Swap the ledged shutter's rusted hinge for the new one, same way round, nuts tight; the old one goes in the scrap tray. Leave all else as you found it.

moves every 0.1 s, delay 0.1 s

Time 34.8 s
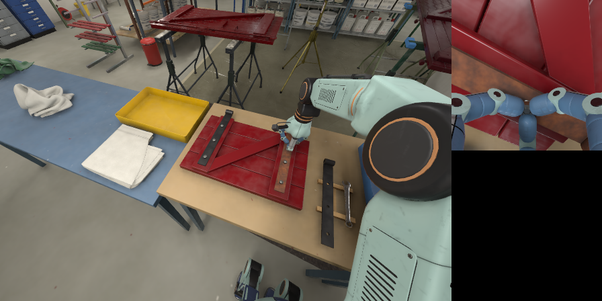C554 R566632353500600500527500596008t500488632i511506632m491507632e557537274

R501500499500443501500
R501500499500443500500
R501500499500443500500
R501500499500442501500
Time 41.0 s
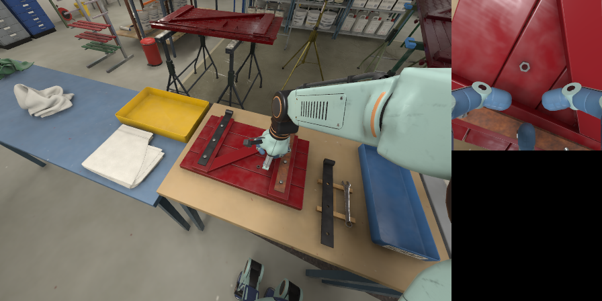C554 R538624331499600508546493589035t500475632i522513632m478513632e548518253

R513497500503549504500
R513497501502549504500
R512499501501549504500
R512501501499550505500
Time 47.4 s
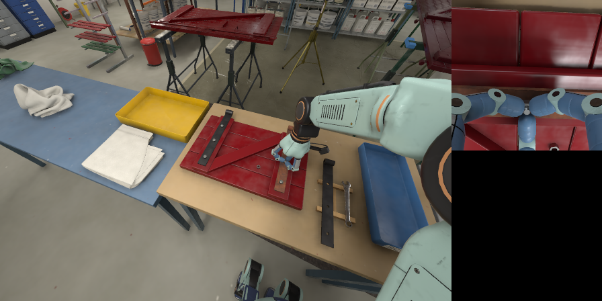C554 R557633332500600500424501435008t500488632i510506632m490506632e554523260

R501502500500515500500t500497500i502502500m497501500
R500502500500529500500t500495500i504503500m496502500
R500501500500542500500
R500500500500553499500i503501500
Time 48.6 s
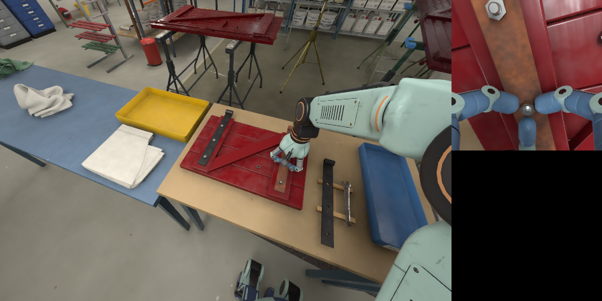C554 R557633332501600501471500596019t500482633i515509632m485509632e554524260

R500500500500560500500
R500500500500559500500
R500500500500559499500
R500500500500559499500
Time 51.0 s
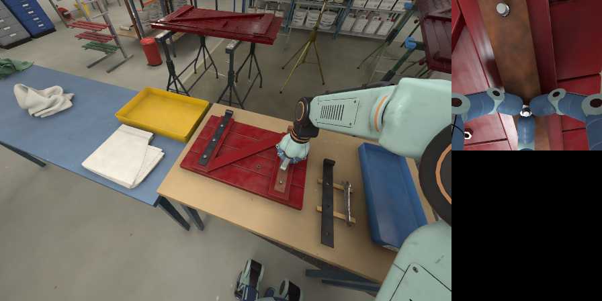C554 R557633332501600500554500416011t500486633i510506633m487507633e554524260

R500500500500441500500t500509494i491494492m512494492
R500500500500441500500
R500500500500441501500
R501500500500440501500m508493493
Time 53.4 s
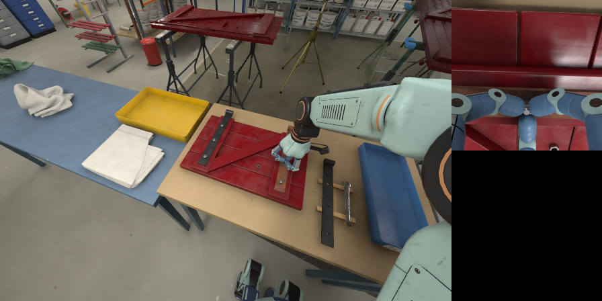C554 R557633332500600501424500435008t500488632i510506632m490507632e554523260

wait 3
Rt500507495m507493494
R501501500500501500500t500503498i495498496m503496497
R501501500500505500500t500499500i501500500m500500501
R501501500500517500500t500497500i502501500m498501500
R501501501500531499500t500495500i504502500m496502500
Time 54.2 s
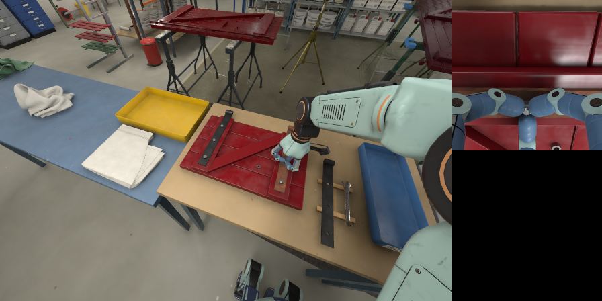C554 R557633332500600501420500441008t500488632i510506632m490507632e554523260

R500501500499545499500t500495500i504503500m496502500
R500500500500554500500m497501500
R500500500500559500500i502501500
R500500500500559500500
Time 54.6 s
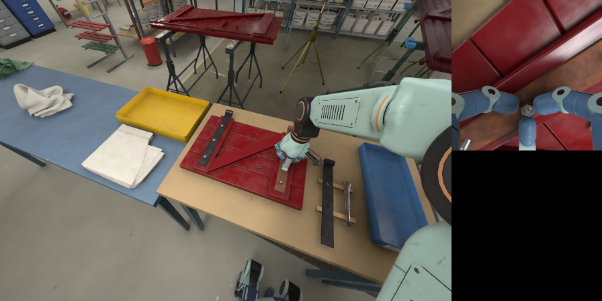C554 R558633332500600501400500507018t500483632i514508632m485509632e554524260

R500500500500560500500
R500500500500559499500
R500500500500558499500
R500500500500559500500
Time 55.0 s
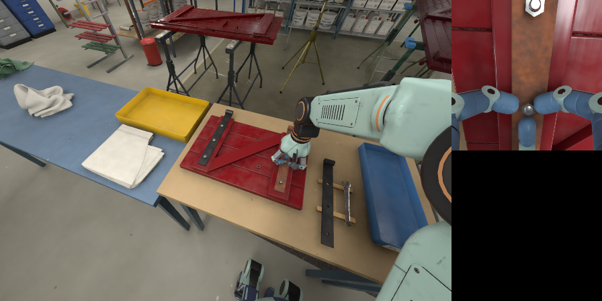C554 R558633332501600500453500588019t500483632i515508632m485509632e554524260

R500500500500560500500
R500500500500559500500
R500500500500559500500
R500500500500559499500
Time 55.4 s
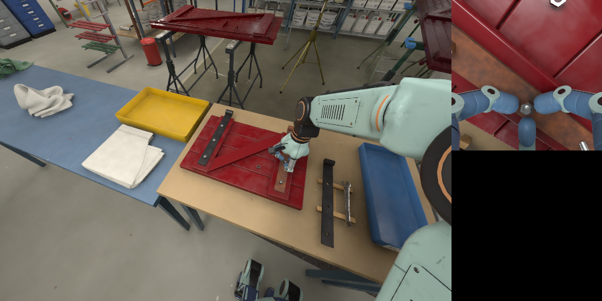C554 R558633332500600500530500595019t500483632i515508632m485509632e554524260

R500500500500559499500
R500500500500558500500
R500500500500558500500
R500500500500559499500
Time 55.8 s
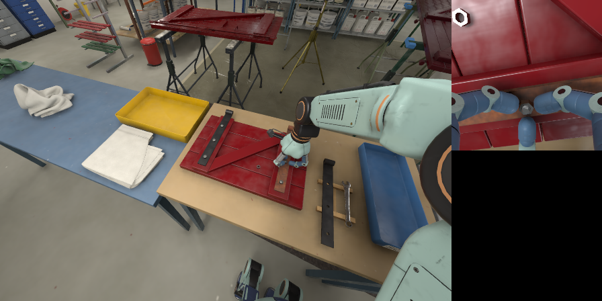C554 R558633332500600500597500525019t500483632i515508632m485509632e554524260

R500500500500559499500
R500500500501559499500
R500500500501558499500
R499500500500560500500
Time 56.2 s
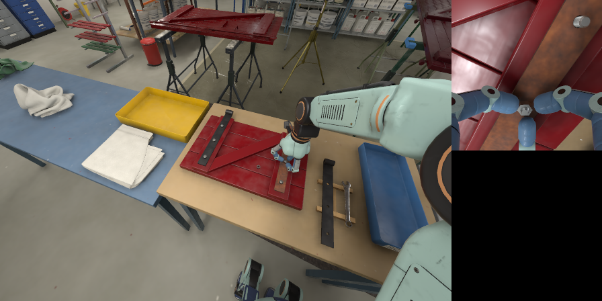C554 R558633332501600500587500450019t500483632i515508632m485509632e554524260

R500500500500560500500
R500500500500555500500
R500500500500534500500
R500500500500511500500
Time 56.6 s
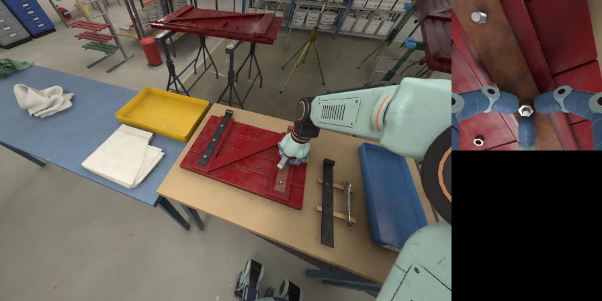C554 R557633332500600500521500402019t500483632i515508632m485509632e554524260

hold
hold
R500500500500499499500t500505500i496498500m504497500
R500500500500495500500
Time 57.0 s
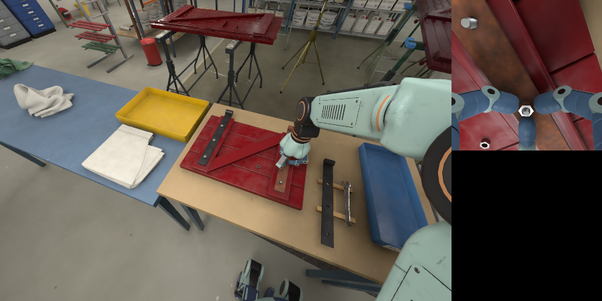C554 R558633332501600500518500402017t500484632i514508632m486509632e554524260

R500500500500483500500t500505500
R500500500500469500500t500504500i496498500m504498500
R500500500500455500500t500499500m500501500
R500500500500445501500i499499501m500501500
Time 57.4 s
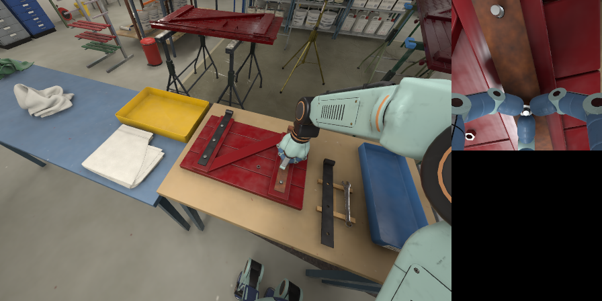C554 R557633332501600501550500413009t500488633i511506632m488507633e554523260

R500500499500442501500t500503498i497498498m505498497
R500501500500442500500t500505498i496498497m506497497
R500501500500442500500m504497497
R500501499500440500500i497497497
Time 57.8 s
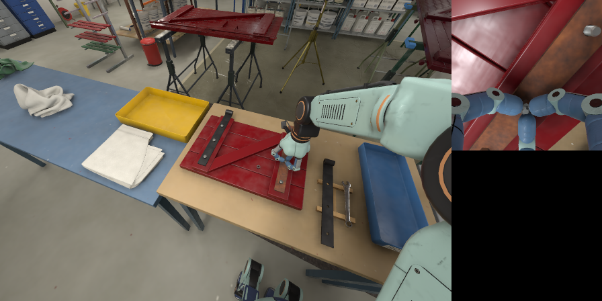C554 R557632332500600501600500494009t500487633i510506633m489507632e554523260

R501501499500440500500m504496497
R501501499499442500500
R501501499499441501500t500505497i496496496
R501502500500441501500i495495495m504496497
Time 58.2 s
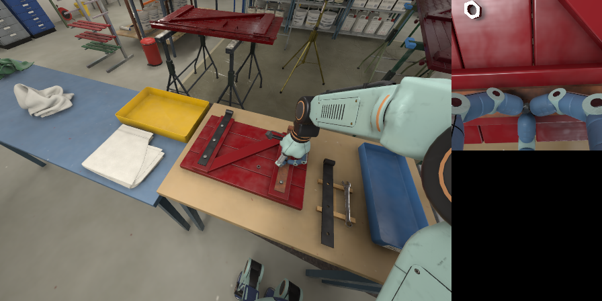C554 R557632332500600500567500574008t500488632i510507632m489505632e554523260

R501502500500441500500
R501501500500441500500
R501501500500441501500
R501501500500441501500t500505497i494494495m505498497
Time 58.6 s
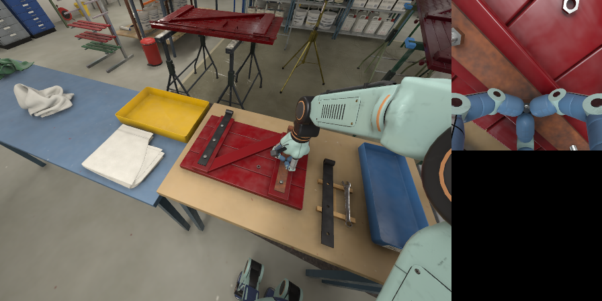C554 R557632332500600501482499598008t500488632i510506632m489505632e554523260

R501501500500442500500
R501501500500442500500t500506497i493493494m507498496
R501501500500441500500t500506496i492492493m507497495
R501501500500440500500
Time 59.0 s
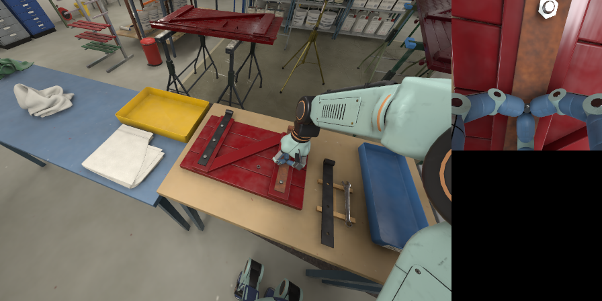C554 R557632332500600501412500548008t500488632i510507632m489505632e554523260

R501501500500442500500t500507496i491491492m509496495
R501501500500442500500
R501501500500441500500
R501502500500445500500
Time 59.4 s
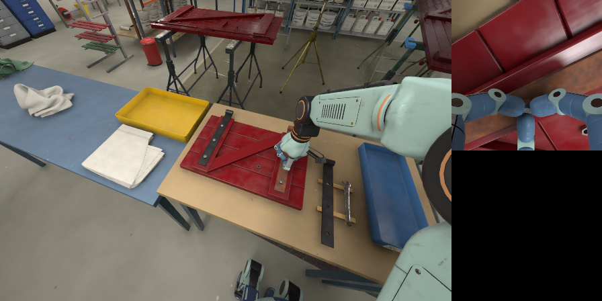C554 R557632332500600501404501472008t500489632i510507632m489505632e554523260

R501502500500466500500
R501502500500488500500
hold
hold
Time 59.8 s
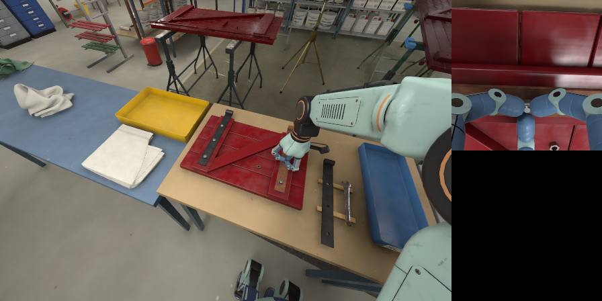C554 R557632332500600501424501435008t500489632i510507632m489505632e554523260

R500500500500500500500
hold
Rt500507495i491490491m509497494
hold
Rt500506496i492492493m508498495
R501501500500501500500t500503498i496497497m503499498
R501502500500504500500t500499500i500501500m499500500
R501502500500515500500t500497500i502502500m498501500
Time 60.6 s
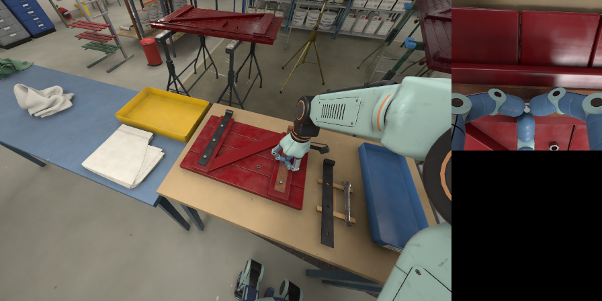C554 R557632332500600501423501436008t500489632i511506632m489505632e554523260

R501502500499528500500t500494500i505503500m496502500
R501501500499542500500m496502500
R500501500500553500500i502501500
R500500500500558499500i501500500m498501500
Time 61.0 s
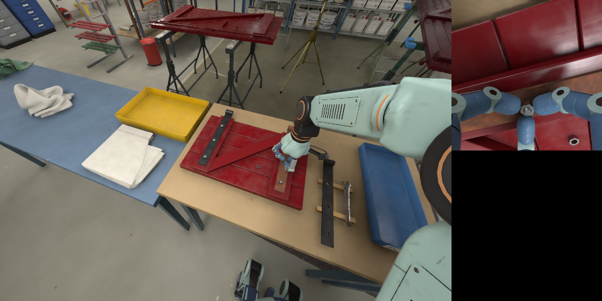C554 R558633332500600500402500481017t500483632i515509632m486507632e554524260

R500499500500559499500
R500500500500558500500i500500501m500501501
R500500500500559500500
R500500500500558499500
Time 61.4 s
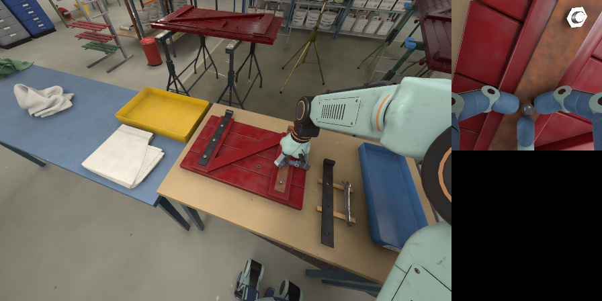C554 R558633332500600500418500557019t500483632i515508632m485508632e554523260

R500500500500558499500t500500501
R500500500500558500500
R500500500500558500500
R500500500500558500500
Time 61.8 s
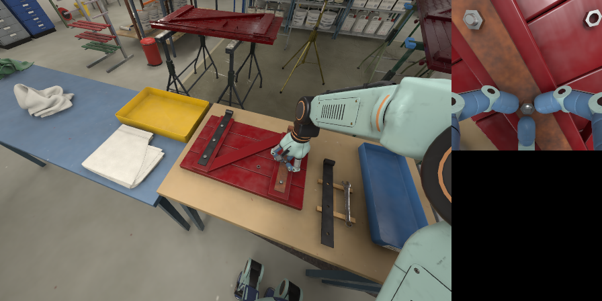C554 R558633332500600500493500600019t500482633i515509633m485508633e554523260

R499500500500560499500
R500500500500558499500
R500500500500558500500
R500500500501559500500
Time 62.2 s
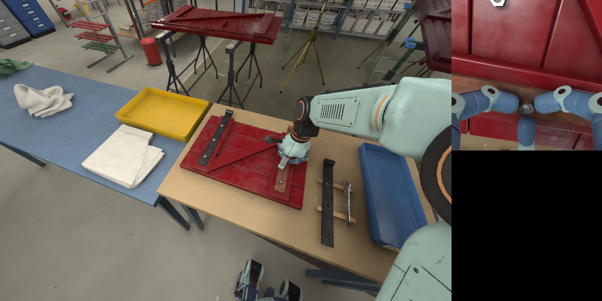C554 R557633332501600500573500568019t500482633i515509633m485508633e554524260

R500500500500559499500
R500500500500558499500
R500500500500560500500
R500500500500559500500
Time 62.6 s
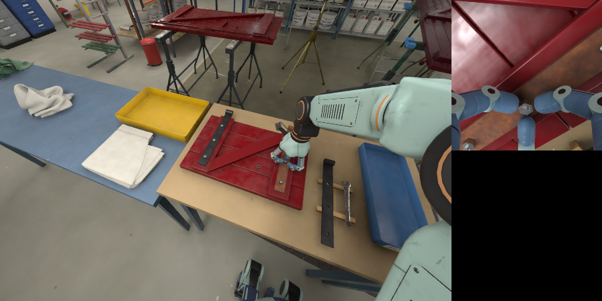C554 R557633332501600500599499485019t500482633i515509633m485508633e554524260

R500500500500559499500
R500500500500559499500
R500500500500557499500
R500500500500538500500
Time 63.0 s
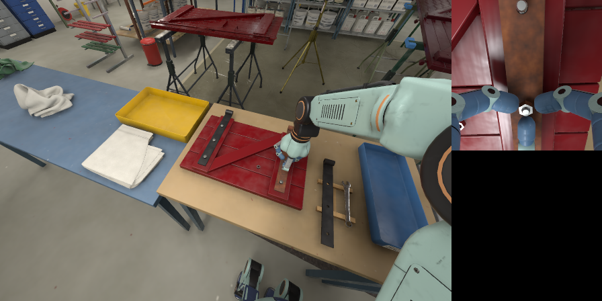C554 R557633332500600500550500413019t500482633i515509633m485508633e554524260

R499500500500515500500
hold
hold
R500500500500498500500t500504500i497498500m504498500
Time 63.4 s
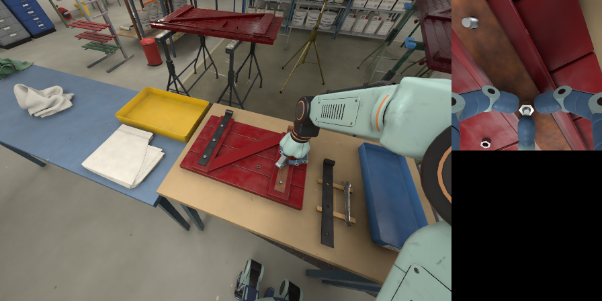C554 R557633332500600500517500401019t500482633i515509633m485508633e554524260

R500500500500495500500t500505500i495497500m505498500
R500500500500483500500t500505500m505497500
R500500500500469500500t500505500i495497500m505497500
R500500500500456501500t500500499i499500499m501499499
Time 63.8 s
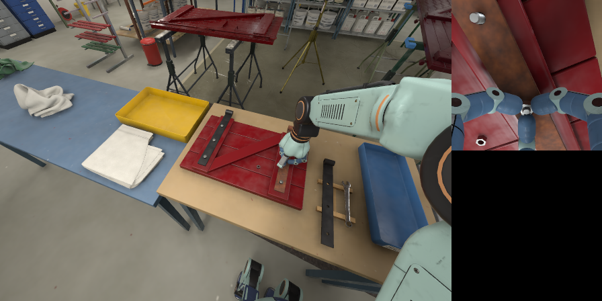C554 R557633332501600500529500404010t500487633i511506633m488507633e554524260

R500501500500445501500t500503497i496497496m505498496
R501501500501442501500i495497495m506498495
R501501500501442501500i496497497m505498496
R501500500500441500500i495497497m505497496
